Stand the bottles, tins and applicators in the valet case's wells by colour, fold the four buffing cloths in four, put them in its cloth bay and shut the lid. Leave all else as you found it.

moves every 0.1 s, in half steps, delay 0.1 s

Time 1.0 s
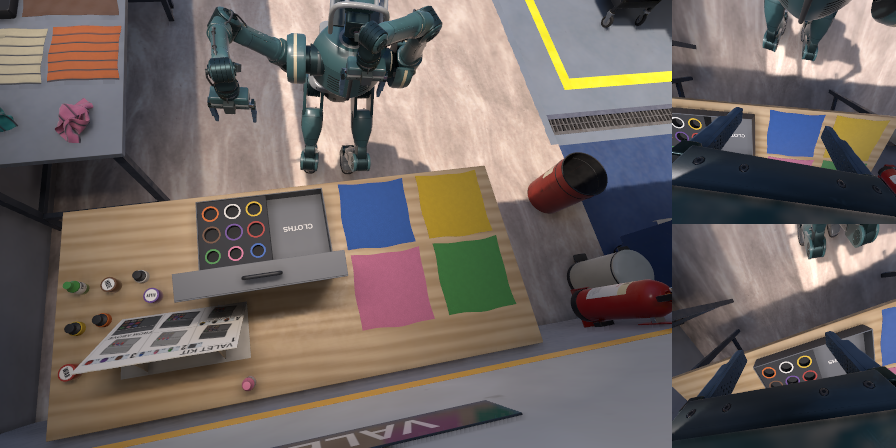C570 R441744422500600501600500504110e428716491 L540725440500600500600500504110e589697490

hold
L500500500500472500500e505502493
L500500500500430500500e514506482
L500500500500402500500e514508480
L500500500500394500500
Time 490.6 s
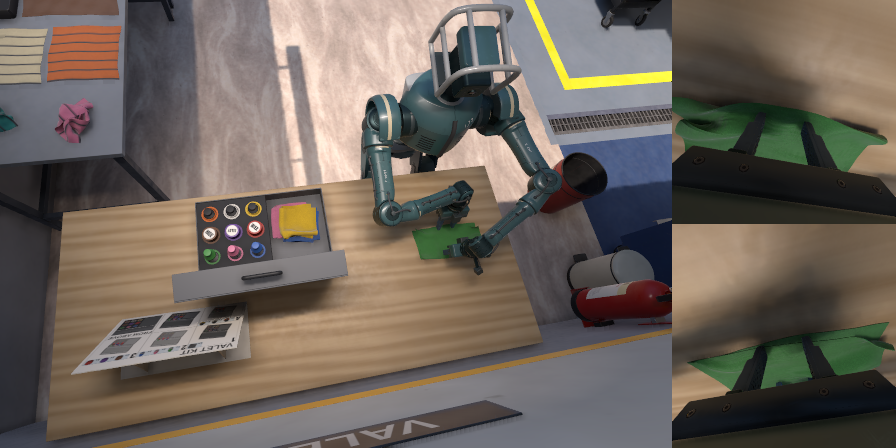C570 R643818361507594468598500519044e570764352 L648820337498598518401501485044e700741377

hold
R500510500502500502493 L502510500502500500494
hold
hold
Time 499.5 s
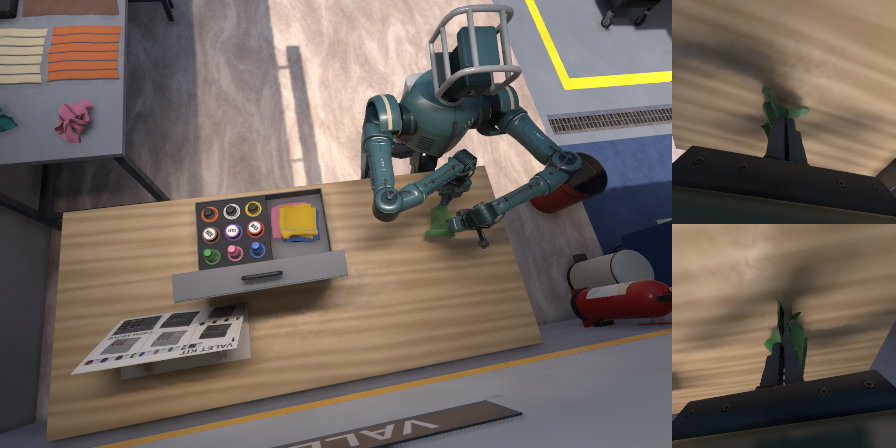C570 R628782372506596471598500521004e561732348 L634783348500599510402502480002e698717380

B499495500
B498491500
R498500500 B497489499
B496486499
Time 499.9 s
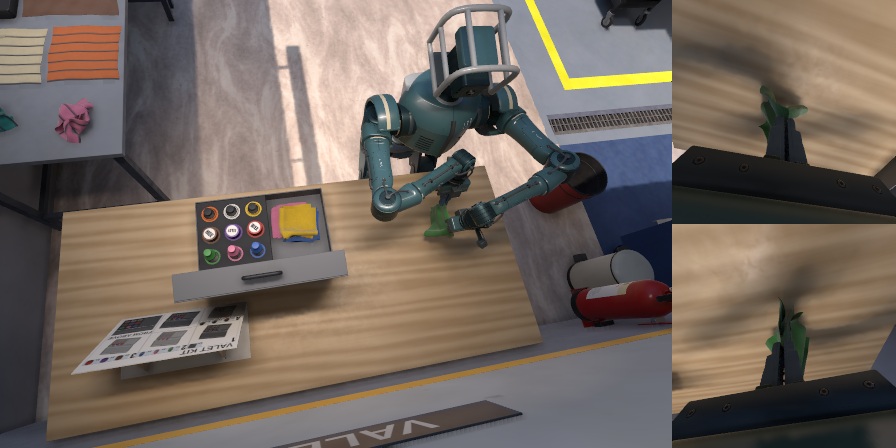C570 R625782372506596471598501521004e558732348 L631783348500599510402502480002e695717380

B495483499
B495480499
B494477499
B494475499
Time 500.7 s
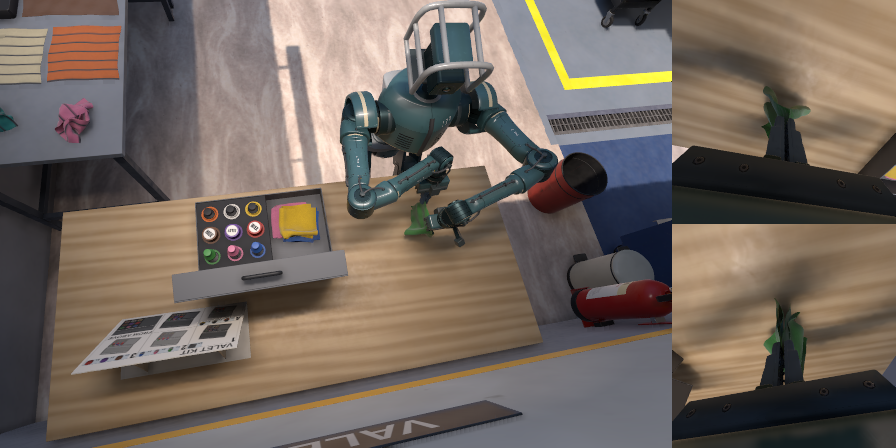C570 R605782373505596471598501520004e536732349 L611783349500599510402502480002e673717380

B491465498
B490464498
B490462498
B490461498
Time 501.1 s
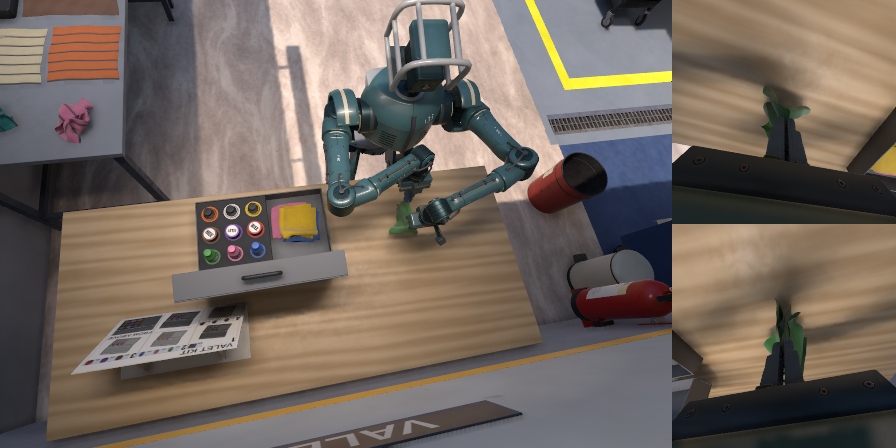C570 R589782374505596471598501520004e520732351 L594783350500599510402502481002e657717381

B489460498
B489460498
B489459498
B489459498
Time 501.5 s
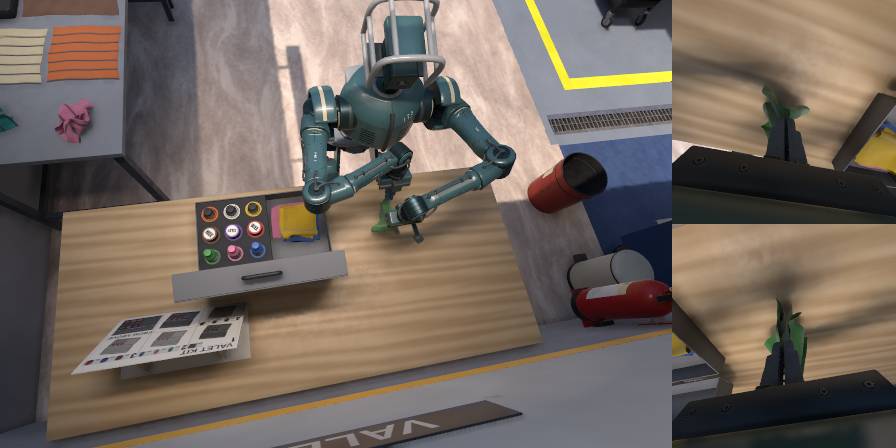C570 R571782375505596471598500519004e501732352 L576783351500599510402502482002e639717382

B489459498
B489460498
B490460498
B490461498
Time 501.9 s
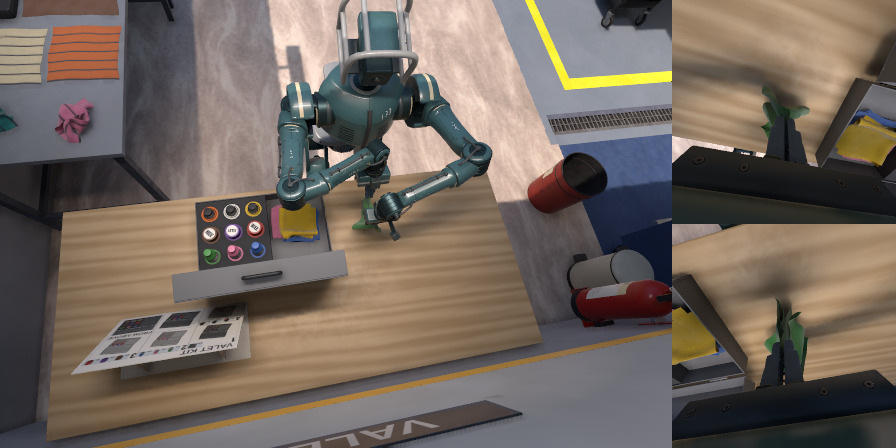C570 R553782376505596471598500519004e483732354 L558783352500599510402502482002e621717382

B490462498
B490463498
B490464498
B491466498
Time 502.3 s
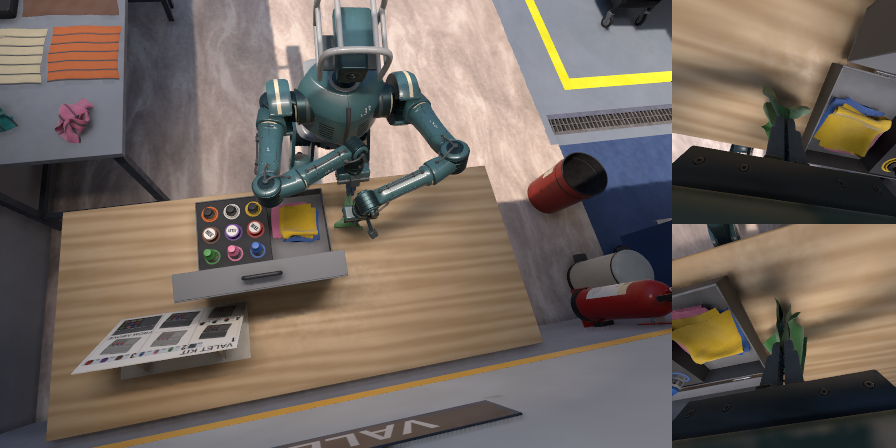C570 R536782377505596471598500518004e466732356 L541783353500599510402502483002e604717383

B491468498
B492470498
B492472499
B493474499
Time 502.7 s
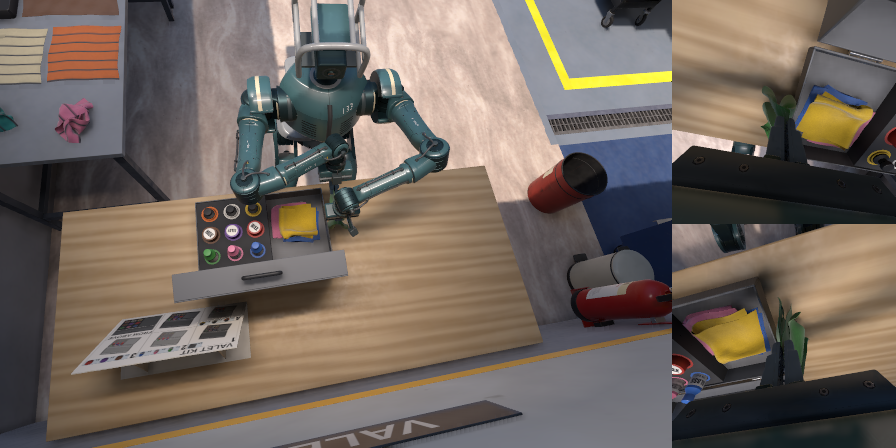C570 R521782379505596471598500517004e452732357 L526783354500599510401502483002e590717384

B494477499
B495480499
B495482499
B496485499
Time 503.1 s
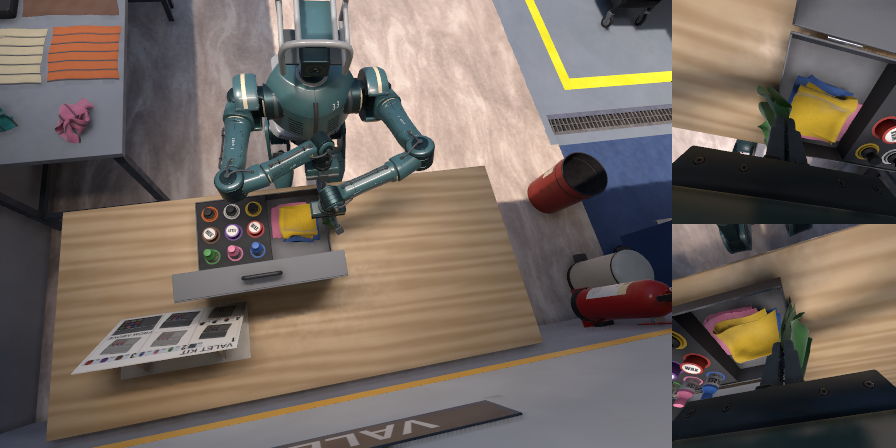C570 R511782379505596471599500517004e443732358 L516783355500599510401502484002e581717385

B497488499
B498491499
B498493500
hold
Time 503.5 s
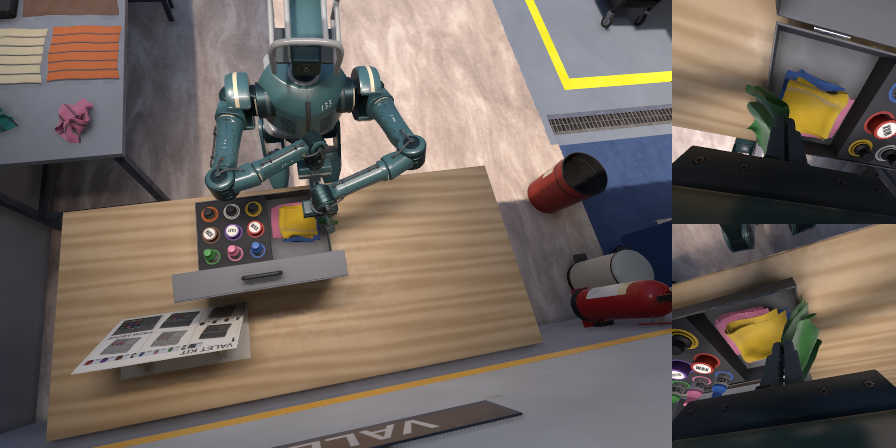C570 R506782380505596471599500517004e438732358 L511783355500599510401502484002e576717385

hold
hold
R494500497 L494500497
R483500496 L481500496
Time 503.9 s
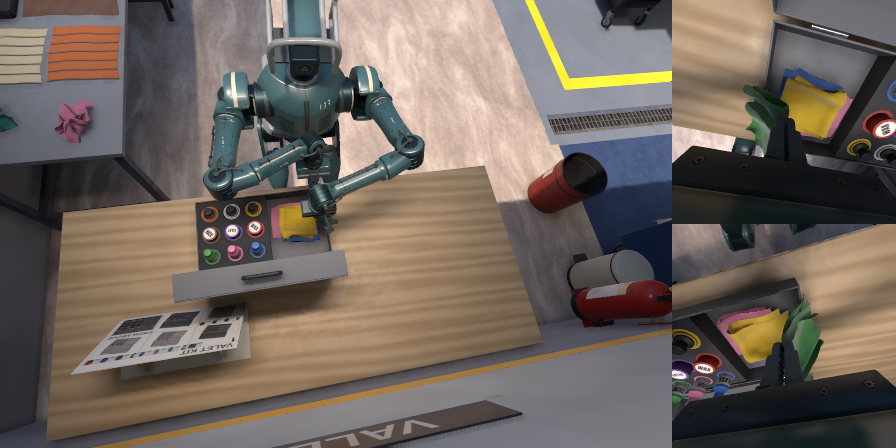C570 R506782380504596471599501517004e438732359 L511783355500599510401502484002e576717385

R471502493 L471502493
R465502490 L465502490
R462502488 L462502488
R462502488500500498500 L462502488500500498500
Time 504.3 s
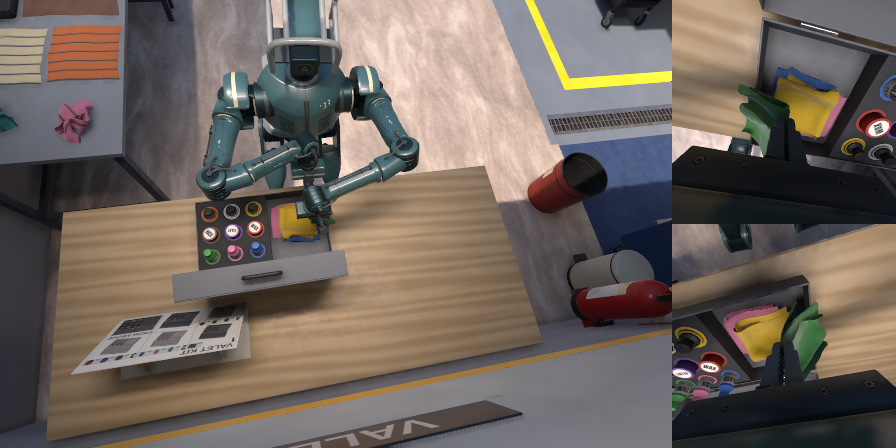C570 R499782378505596471599500517004e430733359 L504783354500599510401502484002e569718382

R462502488 L462504488
R462504486 L462506488e459502491
R464510486 L464508488e459500493
R466514488 L466512486e461508493
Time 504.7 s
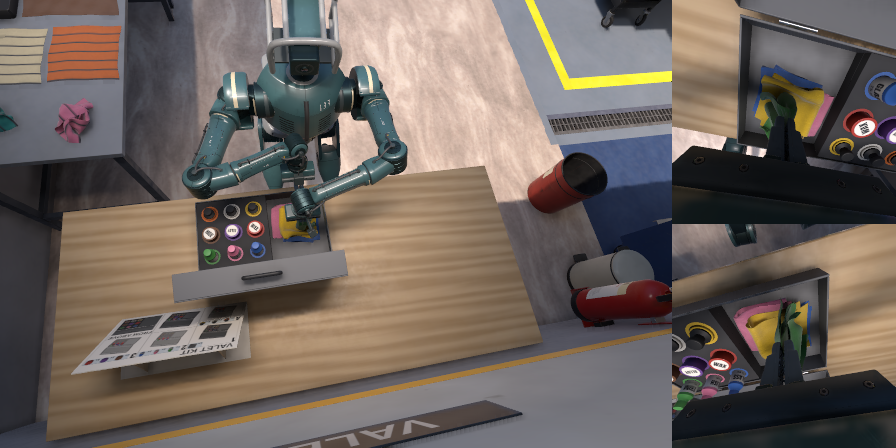C570 R492783376506596471599499517004e419734361 L496784351501599510401503484002e560719380

R466516488 L468518488500500498500
R467520490500500498500 L469520490
R469522492 L469522494
R471524493 L469524494
